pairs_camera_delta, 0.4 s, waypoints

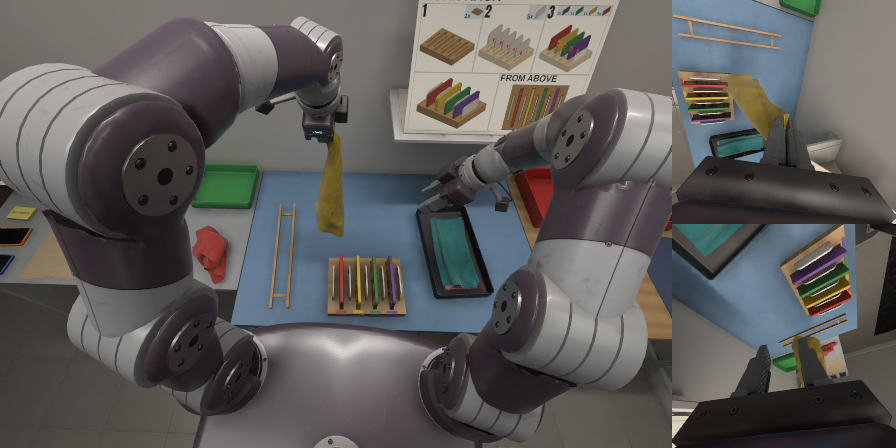R 215 -56 698, -45 32 83, -36 79 -50, 39. L -22 -180 592, 4 15 99, 8 -99 14, 6. Base. Head 5 57. Camera 1678, 0 -54 -84

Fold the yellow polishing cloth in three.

R: position x=+1 y=+9 z=+5 rotation rx=+2.7 ry=-4.1 rz=-4.5 | L: position x=+0 y=+0 z=+0 grip=-6 | base forward=+0 left=+0 turn_left=+0.0 | head pan=+0.1 tilt=+0.0
